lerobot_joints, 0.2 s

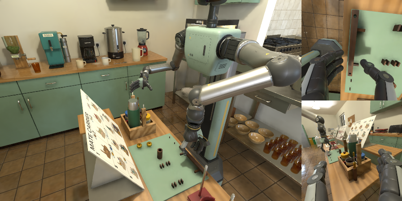R joints -21 36 13 111 -53 28 115, 449 -198 188, 50 87 -3, 87 -50 -1, 126, tips 0 -75 145, 23 74 147, 0 74 147, -23 74 147. L joints 96 64 -124 113 -64 -7 -43, 415 361 68, -3 0 -100, 100 2 -3, 43, tips 0 31 145, 23 -28 147, 0 -29 147, -23 -28 147. Torso joints 774. Base. Camera 851 810 682, -38 -79 -48, -90 43 0
{"right_j1.pos": -20.6, "right_j2.pos": 35.6, "right_j3.pos": 12.8, "right_j4.pos": 111.0, "right_j5.pos": -53.1, "right_j6.pos": 27.7, "right_j7.pos": 114.9, "right_grip.pos": 100, "right_thumb_x.pos": 0.0, "right_thumb_y.pos": -75.3, "right_thumb_z.pos": 145.1, "right_index_x.pos": 23.0, "right_index_y.pos": 73.6, "right_index_z.pos": 146.7, "right_middle_x.pos": 0.0, "right_middle_y.pos": 73.6, "right_middle_z.pos": 146.7, "right_ring_x.pos": -23.0, "right_ring_y.pos": 73.6, "right_ring_z.pos": 146.7, "left_j1.pos": 96.4, "left_j2.pos": 64.4, "left_j3.pos": -124.0, "left_j4.pos": 112.8, "left_j5.pos": -63.8, "left_j6.pos": -6.6, "left_j7.pos": -42.9, "left_grip.pos": 34, "left_thumb_x.pos": 0.0, "left_thumb_y.pos": 30.8, "left_thumb_z.pos": 144.9, "left_index_x.pos": 23.0, "left_index_y.pos": -28.5, "left_index_z.pos": 146.6, "left_middle_x.pos": 0.0, "left_middle_y.pos": -29.5, "left_middle_z.pos": 146.8, "left_ring_x.pos": -23.0, "left_ring_y.pos": -28.4, "left_ring_z.pos": 146.6, "t1.pos": 773.7, "forward.pos": 0.0, "left.pos": 0.0, "turn_left.pos": 0.0}

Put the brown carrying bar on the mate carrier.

{"right_j1.pos": -20.6, "right_j2.pos": 35.6, "right_j3.pos": 12.8, "right_j4.pos": 111.0, "right_j5.pos": -53.1, "right_j6.pos": 27.7, "right_j7.pos": 114.9, "right_grip.pos": 100, "right_thumb_x.pos": 0.0, "right_thumb_y.pos": -75.3, "right_thumb_z.pos": 145.1, "right_index_x.pos": 23.0, "right_index_y.pos": 73.6, "right_index_z.pos": 146.8, "right_middle_x.pos": 0.0, "right_middle_y.pos": 73.6, "right_middle_z.pos": 146.8, "right_ring_x.pos": -23.0, "right_ring_y.pos": 73.6, "right_ring_z.pos": 146.8, "left_j1.pos": 96.5, "left_j2.pos": 64.4, "left_j3.pos": -124.0, "left_j4.pos": 112.8, "left_j5.pos": -63.8, "left_j6.pos": -6.6, "left_j7.pos": -42.9, "left_grip.pos": 27, "left_thumb_x.pos": 0.0, "left_thumb_y.pos": 22.8, "left_thumb_z.pos": 142.9, "left_index_x.pos": 23.0, "left_index_y.pos": -24.0, "left_index_z.pos": 145.6, "left_middle_x.pos": 0.0, "left_middle_y.pos": -24.9, "left_middle_z.pos": 145.8, "left_ring_x.pos": -23.0, "left_ring_y.pos": -23.8, "left_ring_z.pos": 145.6, "t1.pos": 773.7, "forward.pos": 0.1, "left.pos": 0.0, "turn_left.pos": 0.0}
